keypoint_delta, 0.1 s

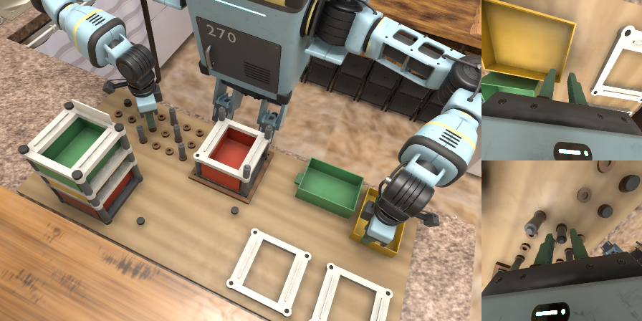R -228 783 661, 0 100 0, -34 0 94, 31. L 346 771 313, 0 100 1, -46 1 -89, 24. Base. Camera 845, 4 83 56, 100 -5 0

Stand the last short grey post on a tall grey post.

R500507500500501500500501500 L500500500 B500500500
